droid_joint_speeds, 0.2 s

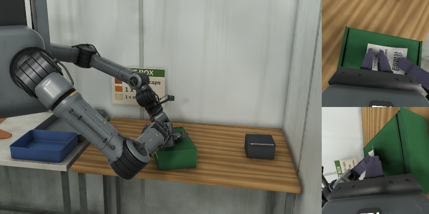R joints 38 29 -64 89 -9 -24 -55, 616 2 114, 69 56 -46, -16 -51 -85, 0. L joints 76 25 -99 80 -42 -28 -64, 650 71 107, 55 -18 -82, -31 -95 0, 19. Torso joints 516. Base. Camera -148 -1301 766, 45 83 -32, 88 -47 1

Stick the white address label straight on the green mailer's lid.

[-0.01, 0.01, 0.00, 0.02, 0.00, 0.00, 0.00, 0.85, 0.00, 0.00, 0.00, 0.00, 0.00, 0.00, 0.00, 0.80, 0.000, 0.000, 0.000, 0.00]
